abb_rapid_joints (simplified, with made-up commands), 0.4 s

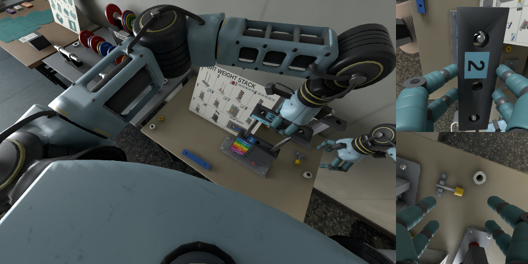R joints 40 73 -54 91 -104 77 11, 444 -440 161, 0 0 -100, -100 -7 0, 64, tips 19 -40 131, 19 40 131, -19 40 131, -19 -41 131. L joints 98 -8 -86 81 -86 92 75, 381 -142 365, 5 -2 -100, 97 -25 6, 43, tips 19 49 131, 19 -10 131, -19 -10 131, -19 49 131. Torso joints 777. Base. Camera 114 18 716, 42 16 -90, 34 -94 0
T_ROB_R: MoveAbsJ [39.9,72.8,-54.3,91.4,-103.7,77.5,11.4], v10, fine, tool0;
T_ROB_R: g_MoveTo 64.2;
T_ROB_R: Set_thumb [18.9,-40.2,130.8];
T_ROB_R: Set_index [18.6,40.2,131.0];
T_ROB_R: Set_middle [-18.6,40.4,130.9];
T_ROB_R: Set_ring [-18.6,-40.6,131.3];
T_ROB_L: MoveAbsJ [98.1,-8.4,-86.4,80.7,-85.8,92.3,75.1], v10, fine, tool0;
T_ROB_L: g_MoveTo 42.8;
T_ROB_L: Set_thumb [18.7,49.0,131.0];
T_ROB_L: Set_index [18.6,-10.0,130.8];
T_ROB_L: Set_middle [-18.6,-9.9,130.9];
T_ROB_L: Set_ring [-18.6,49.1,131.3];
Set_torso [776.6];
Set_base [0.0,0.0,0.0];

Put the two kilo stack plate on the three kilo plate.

T_ROB_R: MoveAbsJ [39.8,72.9,-54.3,91.5,-103.7,77.4,11.4], v10, fine, tool0;
T_ROB_R: Set_thumb [18.9,-40.0,130.8];
T_ROB_R: Set_index [18.6,41.2,130.9];
T_ROB_R: Set_middle [-18.6,41.4,130.9];
T_ROB_R: Set_ring [-18.6,-40.3,131.3];
T_ROB_L: MoveAbsJ [97.1,-8.1,-87.6,81.7,-87.0,90.9,75.7], v40, fine, tool0;
T_ROB_L: g_MoveTo 27.8;
T_ROB_L: Set_thumb [18.7,13.6,126.2];
T_ROB_L: Set_index [18.6,30.2,96.9];
T_ROB_L: Set_middle [-18.6,31.1,97.0];
T_ROB_L: Set_ring [-18.6,-3.9,117.3];
Set_base [0.0,-0.1,0.0];
